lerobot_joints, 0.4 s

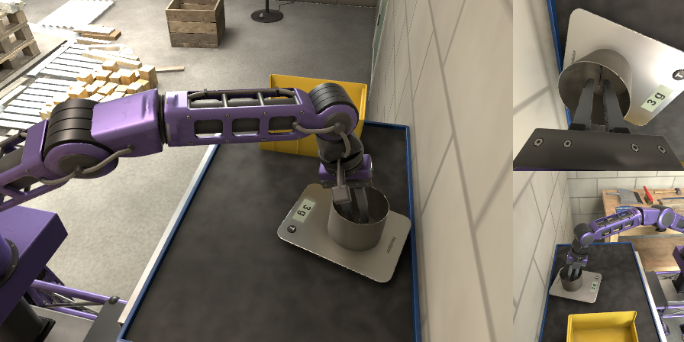R joints -10 57 19 39 -18 69 -66, 734 212 57, 30 8 -95, -95 4 -29, 14. Torso joints 87. Camera 679 -304 621, -19 71 -68, 97 24 -2
{"j1.pos": -10.3, "j2.pos": 56.5, "j3.pos": 19.2, "j4.pos": 38.8, "j5.pos": -18.2, "j6.pos": 68.5, "j7.pos": -66.0, "grip.pos": 18, "t1.pos": 86.6}

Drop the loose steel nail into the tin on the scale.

{"j1.pos": -9.1, "j2.pos": 47.2, "j3.pos": 20.0, "j4.pos": 43.1, "j5.pos": -16.9, "j6.pos": 73.5, "j7.pos": -65.8, "grip.pos": 68, "t1.pos": 86.7}
